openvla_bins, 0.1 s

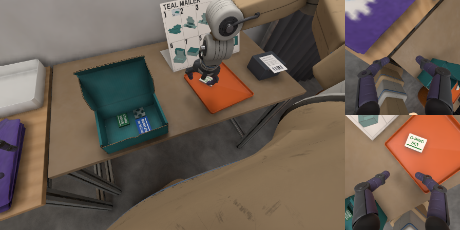R 113 -144 656, -2 15 99, 95 30 -2, 58, tips 0 -38 146, 0 37 146. L -461 130 441, -5 14 99, 34 -93 15, 60, tips 0 39 146, 0 -38 146. Base. Head -34 57. Camera 590, 0 -54 -84

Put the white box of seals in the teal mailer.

131 124 132 124 138 156 124 128 128 128 128 128 128 128 128 128 128 128 128 121 128 128 128 128 128 128 128 128 128 128 128
